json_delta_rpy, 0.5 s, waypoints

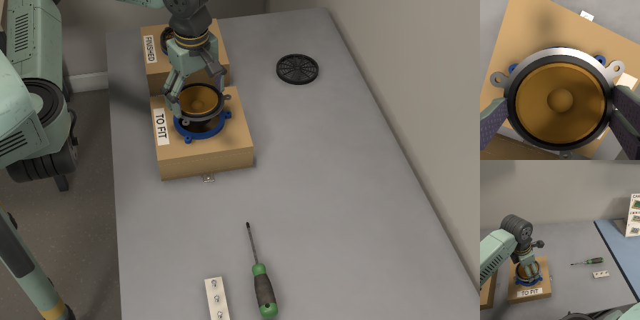R 545 -26 140, 0 0 -100, -100 6 0, 99. Base. Camera 124 -688 873, 40 50 -77, 78 -63 0

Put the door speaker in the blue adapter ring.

{"arm": {"position": {"x": 0.5, "y": 1.5, "z": -6.5}, "rotation": {"roll": 0.2, "pitch": 0.2, "yaw": 0.2}, "grip": 0.74}}
